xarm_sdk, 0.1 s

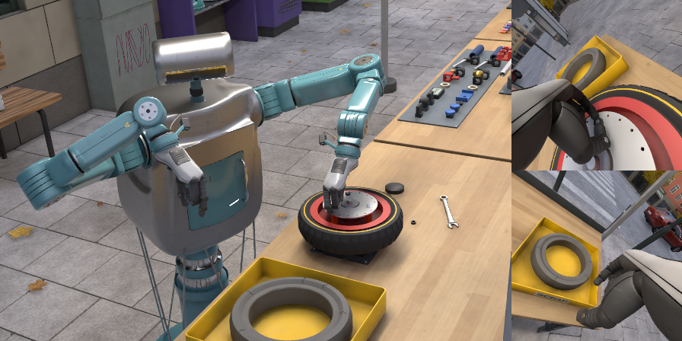R 448 -259 272, 0 0 -100, 100 -1 0, 32, tips 16 15 124, 15 79 126, 6 44 74. L 490 128 117, 0 0 -100, -43 90 0, 2, tips 18 -34 106, 18 -58 108, 7 -45 63. Base. Camera 1645 -962 1020, -72 53 -44, 62 78 -8
right.set_servo_cartesian([447.7, -258.7, 271.6, 179.9, 0.0, 89.5])
right.set_gripper_position(280)
right.move_thumb(15.7, 14.7, 124.5)
right.move_index(15.3, 78.9, 125.7)
right.move_middle(6.1, 43.6, 74.2)
left.set_servo_cartesian([490.2, 127.6, 117.4, -179.8, 0.0, -154.2])
left.set_gripper_position(21)
left.move_thumb(17.9, -33.9, 106.0)
left.move_index(18.4, -57.9, 107.6)
left.move_middle(6.5, -44.6, 63.1)
base.move(0.0, 0.0, 0.0)

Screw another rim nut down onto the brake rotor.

right.set_servo_cartesian([447.5, -258.9, 271.4, 179.9, 0.0, 89.5])
right.set_gripper_position(278)
right.move_thumb(15.8, 14.9, 124.0)
right.move_middle(6.1, 43.6, 73.6)
left.set_servo_cartesian([489.9, 127.6, 116.8, -180.3, 0.2, -176.2])
left.set_gripper_position(0)
left.move_thumb(17.9, -36.6, 104.8)
left.move_index(18.8, -53.3, 105.5)
left.move_middle(6.5, -44.7, 62.8)
base.move(0.2, 0.0, 0.0)
